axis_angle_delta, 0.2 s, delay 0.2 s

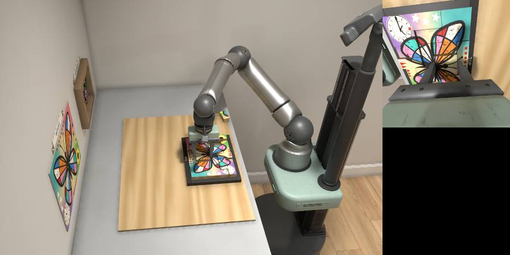R 437 70 49, 0 0 -100, 100 0 0, 54. Base. Camera 597 1153 1066, -8 -77 -63, -100 10 1

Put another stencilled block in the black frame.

position: 0.0 0.0 0.0; gripper: 6.9
base: 0.0 0.0 0.0
